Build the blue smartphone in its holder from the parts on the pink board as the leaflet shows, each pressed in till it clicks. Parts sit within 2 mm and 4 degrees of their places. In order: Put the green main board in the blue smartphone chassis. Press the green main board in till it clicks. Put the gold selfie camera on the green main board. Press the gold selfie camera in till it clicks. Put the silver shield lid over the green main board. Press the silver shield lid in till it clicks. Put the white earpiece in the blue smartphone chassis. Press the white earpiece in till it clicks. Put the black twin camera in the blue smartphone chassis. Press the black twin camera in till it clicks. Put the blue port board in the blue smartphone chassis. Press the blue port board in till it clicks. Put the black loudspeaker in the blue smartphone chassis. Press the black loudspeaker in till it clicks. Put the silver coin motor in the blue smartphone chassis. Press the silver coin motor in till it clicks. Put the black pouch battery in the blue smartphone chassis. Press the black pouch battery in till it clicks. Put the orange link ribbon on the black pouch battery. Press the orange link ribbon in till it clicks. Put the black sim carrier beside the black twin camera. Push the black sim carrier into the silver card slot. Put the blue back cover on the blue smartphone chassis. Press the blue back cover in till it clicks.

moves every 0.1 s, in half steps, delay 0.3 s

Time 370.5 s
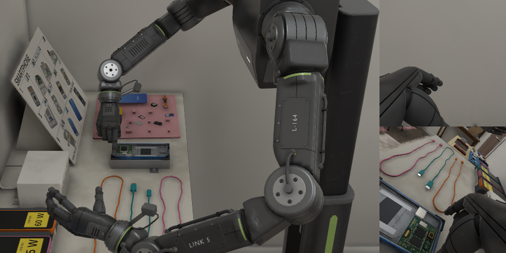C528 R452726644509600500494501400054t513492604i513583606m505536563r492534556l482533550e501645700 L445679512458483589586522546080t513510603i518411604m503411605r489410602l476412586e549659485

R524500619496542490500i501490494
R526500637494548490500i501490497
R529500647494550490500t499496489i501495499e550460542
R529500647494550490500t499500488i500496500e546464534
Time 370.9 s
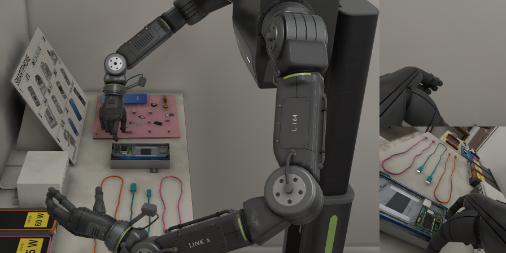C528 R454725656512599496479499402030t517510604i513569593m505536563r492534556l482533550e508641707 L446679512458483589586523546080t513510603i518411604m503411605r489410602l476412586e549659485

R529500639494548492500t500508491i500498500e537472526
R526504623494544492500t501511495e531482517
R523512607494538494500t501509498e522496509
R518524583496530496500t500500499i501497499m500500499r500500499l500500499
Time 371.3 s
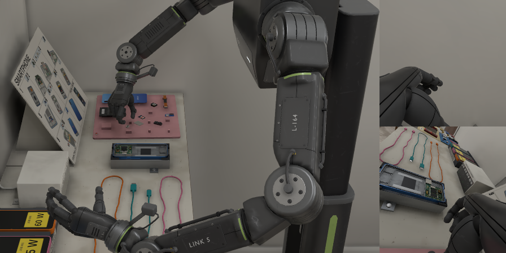C528 R458725679516598489453497412028t513507594i514561591m505536563r492534556l482533550e516635713 L446679512458483589586523546080t513510603i518411604m503411605r489410602l476412586e549659485

R513538557496520498500i500499500r499500500l500501500
R507542532t500501500i500501501
R505538516500506500500
R502526504i500501500m500500501
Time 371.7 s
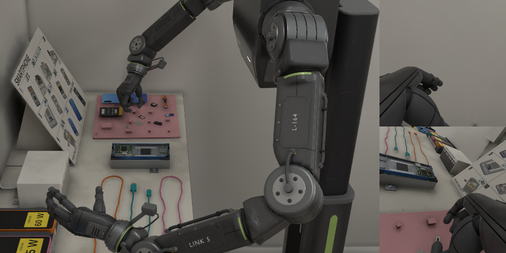C528 R461729697516597481435496424020t513514590i514558591m505536562r492534555l482533550e519636714 L446679512458483589586523546080t513510603i518411604m503411605r489410602l476412586e548660485

Ri500499500r501500500l500499500
Rt500502500i500500499
hold
hold
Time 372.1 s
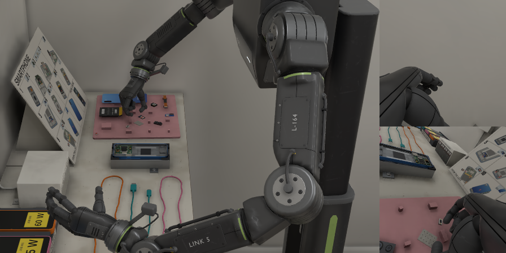C528 R462734699515597480433496426018t514517591i514560592m505536563r491534556l482533550e519641711 L445679512458483589586523546080t513510603i518411604m503411605r489410602l476412586e549660485

R510504494
R517510487i500500501
R521520485
R517528485500502502500e514526489
R510528492e511532483
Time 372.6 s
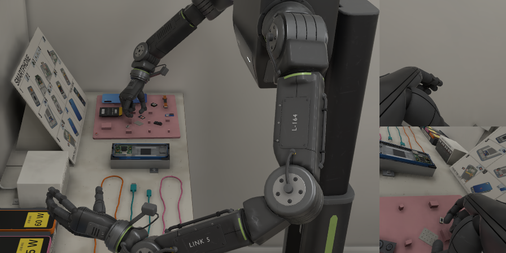C528 R463735698515597481433496426016t514519591i514560591m505536563r492534556l482532550e519641711 L445679512458483589586523546080t513510603i518411604m503411605r489410602l476412586e549660485

R506524496e507532484
R504516498
hold
R502502500
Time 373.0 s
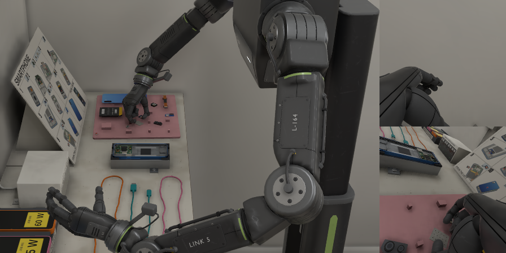C528 R464739696515597480432495427016t514519591i514560592m505536563r492534556l482532550e521645709 L446679512458483589586523546080t513510603i518411604m503411605r489410602l476412586e548659485

hold
hold
R502502500
R502502500500500498500
hold
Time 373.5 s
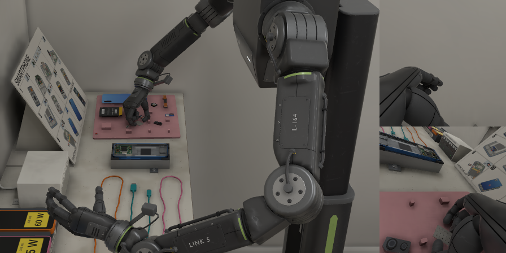C528 R465740696514597481432495427016t514519590i514560592m505536563r492534556l482532550e521647709 L446679512458483589586523546080t513510603i518411604m503411605r489410602l476412586e548659485

R502502500
Rt500499501
hold
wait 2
R500502500500500502500t500504501i500495500
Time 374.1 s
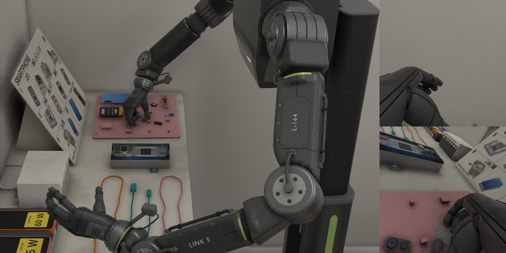C528 R465740696515597481432496427015t514520590i514560592m505536563r492534556l482532550e521647708 L446679512458483589586523546080t513510603i518411604m503411605r489410602l476412586e548659485

hold
Ri500495500
Rt500503500i501494500
Rt500503500
Rt500503500i501494500
Rt500504500i501494500
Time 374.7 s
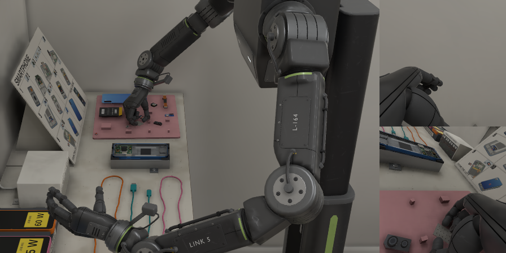C528 R465740696515597481432496427009t515522590i515552592m505536563r492534556l482532550e521647709 L446679512458483589586523545080t513510603i518411604m503411605r489410602l476412586e548659485

Rt499501500i500498499
Rt499502499i500497498m500500498r500500498l501501499
Rm500500497l501500498
R502496498r500500497
R502486498m500500497l500500498
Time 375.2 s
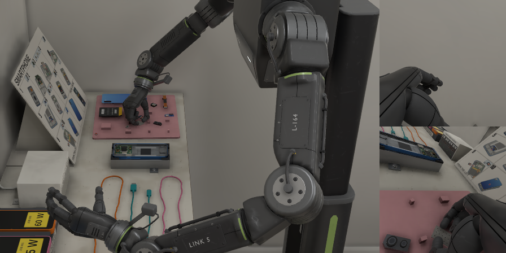C528 R464740696515597481432496427008t515523591i515551593m505536562r492534555l482533550e521647708 L446679512458483589586523546080t513510603i518411604m503411605r489410602l476412586e548659485

R500468494500502502500
R499448488500506502500r499501498
R499438470500512500500
R495438446498522500500
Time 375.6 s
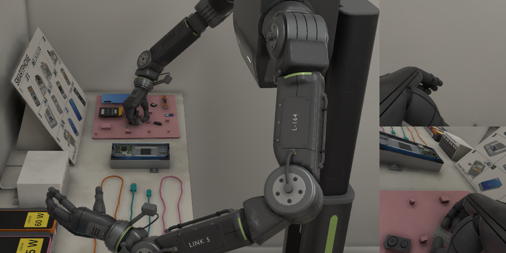C528 R464739696515597481432496427008t515523591i515551593m505536559r492534552l482533548e522645710 L445679512458483589586522546080t513510603i518411604m503411605r489410602l476412586e548659485

R493448426498532500500
R490460410498538500500
R488472404498542500500
R487484402498542500500
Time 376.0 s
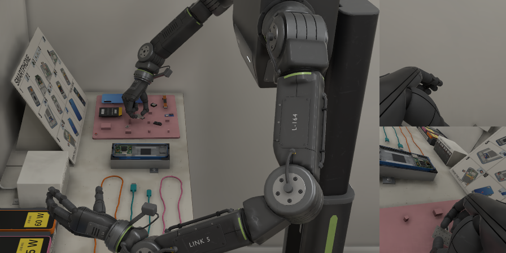C528 R463730691513597480426496432008t515523591i515551593m505536558r491535551l482533547e525635715 L446679512458483589586523546080t513510603i518411604m503411605r489410602l476412586e548659485

R488492406498538500500
R490494420498532502500
R491494434498526502500
R494494448498524502500
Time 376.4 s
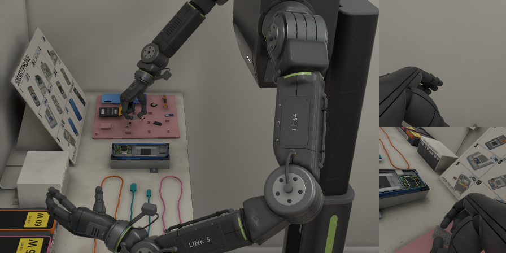C528 R461726676509597478413496451008t514523591i515551593m505536558r491535551l482533547e523630717 L446679512458483589586523546080t513510603i518411604m503411605r489410602l476412586e548659485

R496498450500524500500
R493500438500528498500
R492500424502534498500
R490500418502536498500
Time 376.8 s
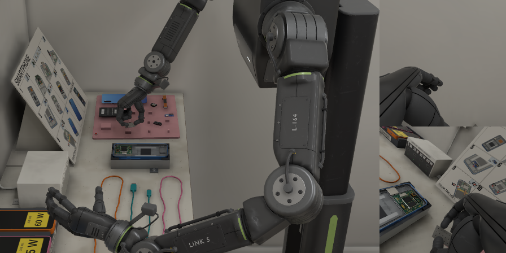C528 R459726664503597475406495467008t514523591i515551593m505536558r491535551l482533547e513626715 L445679512457483589586522546080t513510603i518411604m503411605r489410602l476412586e548659485

R492502422502536498500
R493508430502530498500
R495516444500524500500e456532462
R498524462500516500500
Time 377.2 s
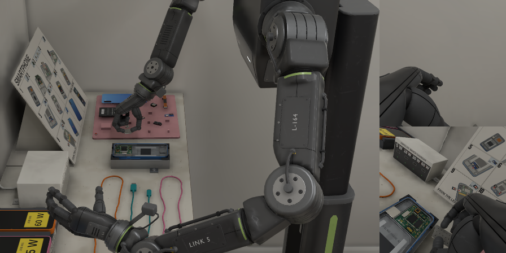C528 R457726653500597475402495483008t514523591i515551593m505536558r491535551l482533547e504629710 L446679512457483589586523546080t513510603i518411604m503411605r489410602l476412586e548659485

R499528480
R500522492
hold
R502504500
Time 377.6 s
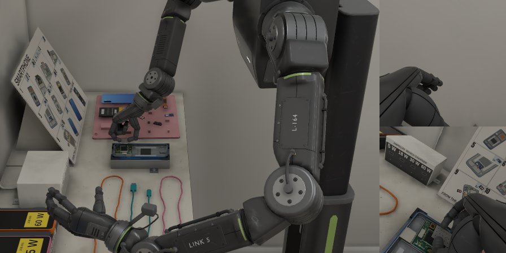C528 R456729644497597476400496497008t514523591i515551593m505536558r491535551l482533547e498634705 L445679512458483589586522546080t513510603i518411604m503411605r489410602l476412586e549660485

hold
hold
hold
R502502502502500500500
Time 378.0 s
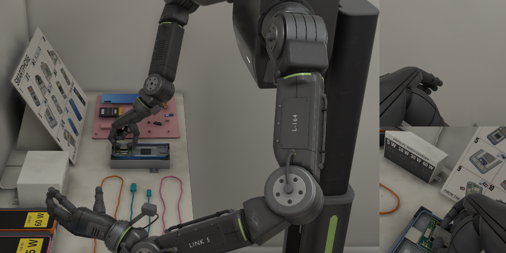C528 R456731643497597476400496497008t514523591i515551593m505536558r491535551l482533547e498635704 L446679512458483589586523546080t513510603i518411604m503411605r489410602l476412586e549660485

R500506502502498500500
R500508502504498498500
R500510500
R502506500502498498500
hold
Rt501503499i501496498m500501499l500501499
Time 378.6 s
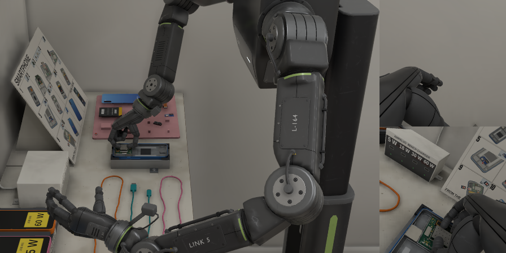C528 R456732644498597477400497496008t514523591i515551593m505536558r491535551l482533547e497635703 L446679512458483589586523546080t513510603i518411604m503411605r489410602l476412586e549660485

hold
hold
hold
R502500500
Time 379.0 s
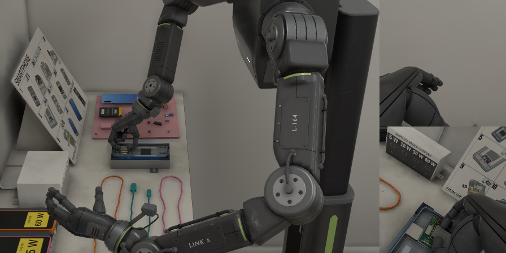C528 R456733644499597478400498495008t515523591i515551592m505537557r491535551l482534546e497636703 L446679512458483589586523546080t513510603i518411604m503411605r489410602l476412586e549660485

R502502500i500497499
Rt500501500i500499500
Rt500499500i500501500
Rt500498500
Rt500497500i500503500
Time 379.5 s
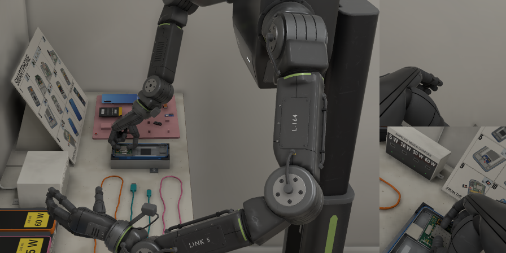C528 R456733644499597477400498495008t515524591i515551593m505537557r491535551l482534546e497636703 L446679512458483589586523546080t513510603i518411604m503411605r489410602l476412586e549660485

Rt500497500i500504500
Rt499495501i499506501
Rt499495500i499506500
Rt500499500i499505501
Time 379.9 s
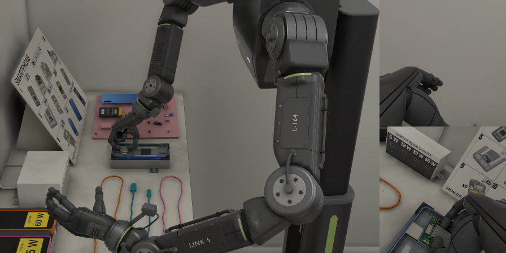C528 R456733644499597477400498495010t515522591i515552592m505537557r491535551l482534546e497636703 L446679512458483589586523546080t513510603i518411604m503411605r489410602l476412586e549660485

hold
R500498500t500502500
R500494500i500503501
R502488498t500501500e484484495
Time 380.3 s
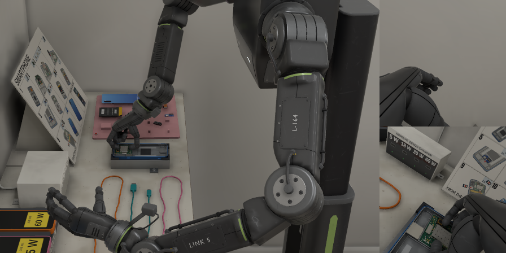C528 R456733644499597477400498495016t515518591i515557592m505537557r491535551l482534546e497636703 L446679512458483589586523546080t513510603i518411604m503411605r489410602l476412586e549660485

R508486492504500498500i500501501e447462474
R506482500510500498500i500500499m500500502r500500502l500500501e414438452
R502484510512500499500t500501500i500499499m500499504e413438446
R499486516512500501500l500500501e434448455
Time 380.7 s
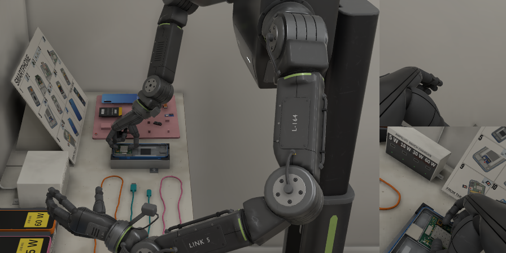C528 R456732643499597477400498495016t515520591i514559593m505537557r491535551l482534546e494634702 L446679512458483589586523546080t513510603i518411604m503411605r489410602l476412586e549659485

R501492514t499501500m500500503r500500502l500500501e463470472
Ri500499500l500500501
Rl500500501
Rr500500501
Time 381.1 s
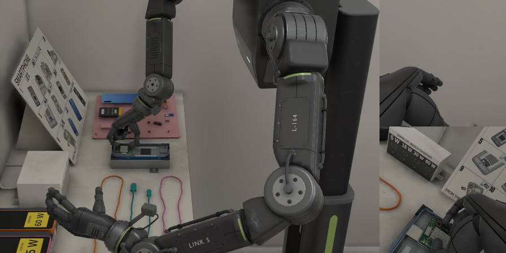C528 R456730644499598482400498495014t515521591i514559592m505536561r491535553l481534547e483625695 L445679512458483589586522546080t513510603i518411604m503411605r489410602l476412586e549660485

Rl501500501
hold
R500498500500498500500r500499501
R500498502502492500500l500499501
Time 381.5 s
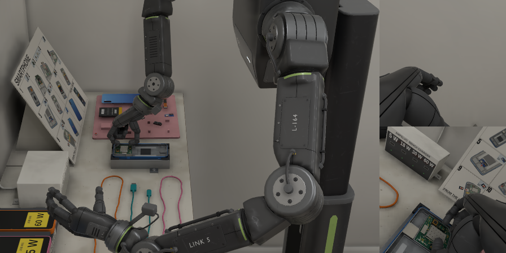C528 R457730645499599484400498495013t514521591i514558592m505537562r491535554l482534549e482625694 L446679512458483589586523546080t513510603i518411604m503411605r489410602l476412586e549659485

R500496502502484500500e506494510
R502496502504476500500e515498517
R502494502504470500500
R502494502504466500500e523498525
R500494502504462500500
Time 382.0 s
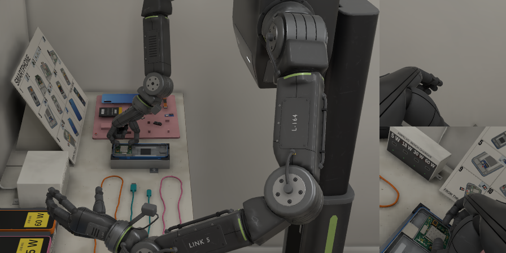C528 R456729645500599485401498490013t514521591i514558592m505537562r491534555l482533550e483624696 L446679512458483589586523546080t513510603i518411604m503411605r489410602l476412586e549659485

R500494502504460500500e523498523
R500494502504460502500
R500492502504462502500
R502494502504464502500
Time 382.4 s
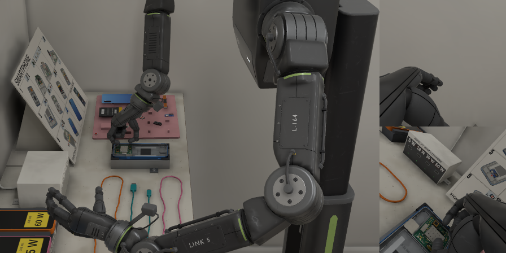C528 R457729645503599488405499468013t514521591i514558592m505537562r491534555l482533550e486623699 L446679512458483589586523546080t513510603i518411604m503411605r489410602l476412586e549659485

R500494502504468500500
R500496502504474500500
R502496502504478500500
R502496502502484500500
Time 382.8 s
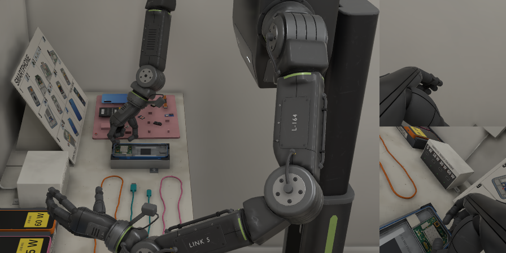C528 R456728645504599491413499451013t514521591i514558592m505537562r491534555l482533550e487622700 L446679512458483589586523546080t513510603i518411604m503411605r489410602l476412586e549659485

hold
hold
hold
hold
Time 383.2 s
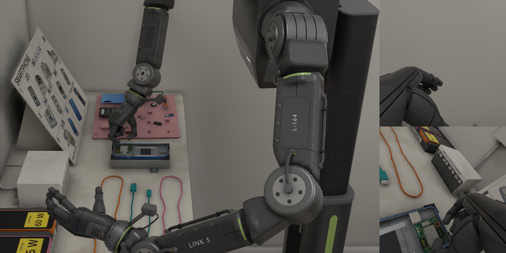C528 R456727646506600493420500441013t514521591i514558592m505537562r491534555l482533550e487621700 L445679512458483589586523546080t513510603i518411604m503411605r489410602l476412586e549659485

Rt503501500i499503501m500500501
Rt521512502i499515507m499499513r500500504l501500501
Rt536528496i501537505m498524538r499508529l500500514
Rt537542484i504549494m498568536r495543545l493519534
Rt519548473i509544483m499585510r494579525l485553530
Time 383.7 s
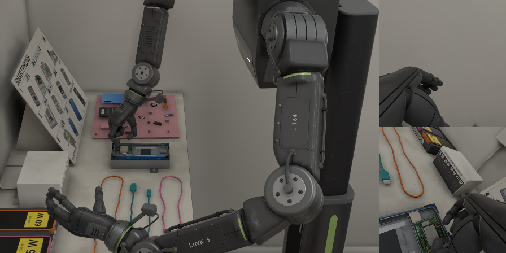C528 R456727646506600493420500440012t527527593i513568597m505536571r491533559l482533551e487621700 L446679512458483589586523546080t513510603i518411604m503411605r489410602l476412586e549659485

Rt497542473i507522488m500563488r496573499l485564508
Rt490525483i504508493m501527485r499541485l491546490
Rt495508494i500498502m501506495r500512492l498515492
Rt498494506i495481515m500482510r500495503l500504497
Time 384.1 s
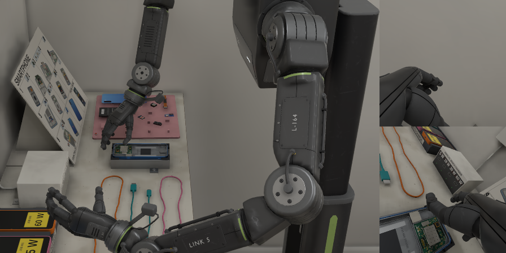C528 R456727646506600493420500440028t558577568i521617585m503618595r486604595l469580586e487621700 L446679512458483589586523546080t513510603i518411604m503411605r489410602l476412586e549659485

Rt494482512i493454523m499440512r502462514l501487507
Rt484471511i494434516m500422487r504428496l508452505
Rt475464502i497447505m502440463r505431465l513438483
Rt477470495i501468497m499473464r504461459l511455468
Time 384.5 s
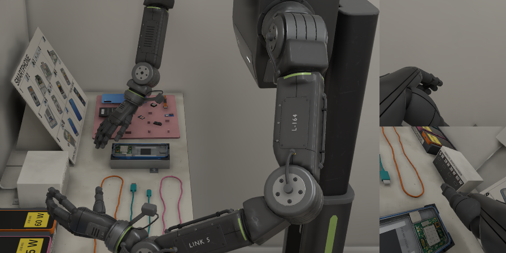C528 R456727646506600493420500440000t546574572i515586605m504581605r487589600l468588582e487621700 L446679512458483589586523546080t513510603i518411604m503411605r489410602l476412586e549659485

Rt484481496i500493499m500491482r502490475l507485471
Rt492491498m501497492l503498488
Rt497497498r500500495l501500495
R502502500t499499499i500497499l501500497
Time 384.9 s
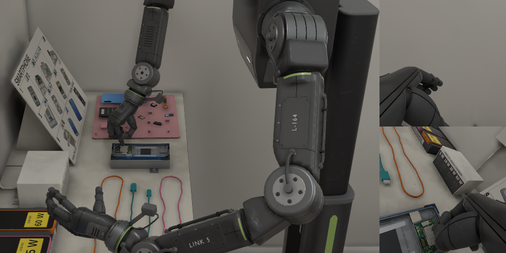C528 R456727646506600493420500440000t521540570i514544606m505538566r492533560l481533554e487621701 L446679512458483589586523546080t513510603i518411604m503411605r489410602l476412586e549659485

R502506500t499499499
R504512500t499499499l500500499
R504514500
R502512500t499500499
